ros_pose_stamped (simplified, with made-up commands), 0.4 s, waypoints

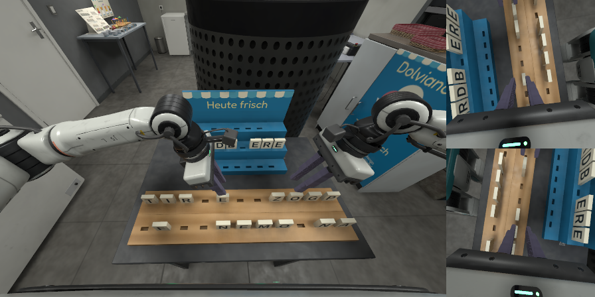R 368 -222 957, 1 31 -95, 100 1 1, 28. L 361 6 953, 1 -31 -95, -100 -2 -1, 28. Base. Head 0 48. Camera 148 0 1352, 67 0 -74, 0 -100 0
right_pose: {position: {x: 0.3684, y: -0.2216, z: 0.9573}, orientation: {x: -0.693, y: -0.703, z: -0.114, w: 0.108}}
right_gripper: {position: 0.0277}
left_pose: {position: {x: 0.3607, y: 0.0063, z: 0.9530}, orientation: {x: 0.705, y: -0.692, z: 0.112, w: 0.106}}
left_gripper: {position: 0.0277}
base: {forward: 0.0000, left: 0.0000, turn_left: 0.000}
head: {pan: 0.000, tilt: 0.837}

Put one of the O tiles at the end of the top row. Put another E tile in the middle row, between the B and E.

right_pose: {position: {x: 0.3545, y: -0.2311, z: 0.9038}, orientation: {x: -0.693, y: -0.704, z: -0.110, w: 0.111}}
left_pose: {position: {x: 0.3514, y: -0.0001, z: 0.8980}, orientation: {x: 0.705, y: -0.692, z: 0.111, w: 0.109}}
head: {pan: -0.001, tilt: 0.837}
